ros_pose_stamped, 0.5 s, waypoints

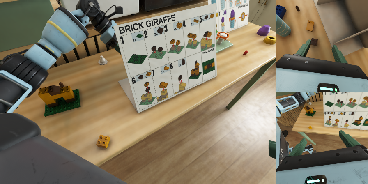R 382 -114 275, 20 79 -57, 97 -25 -1, 110. L 674 301 101, 24 -59 -77, -93 -38 0, 72. Base. Camera 212 32 436, 59 27 -76, 42 -91 0
right_pose: {position: {x: 0.3823, y: -0.1139, z: 0.2748}, orientation: {x: -0.701, y: -0.543, z: -0.363, w: 0.285}}
right_gripper: {position: 0.1100}
left_pose: {position: {x: 0.6737, y: 0.3006, z: 0.1008}, orientation: {x: 0.782, y: -0.525, z: 0.277, w: 0.189}}
left_gripper: {position: 0.0718}
base: {forward: 0.0000, left: 0.0000, turn_left: 0.000}

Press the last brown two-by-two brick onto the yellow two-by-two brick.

right_pose: {position: {x: 0.3821, y: -0.1139, z: 0.2748}, orientation: {x: -0.701, y: -0.543, z: -0.363, w: 0.285}}
left_pose: {position: {x: 0.7049, y: 0.3083, z: 0.0764}, orientation: {x: 0.781, y: -0.522, z: 0.287, w: 0.188}}
base: {forward: -0.0001, left: 0.0001, turn_left: 0.000}
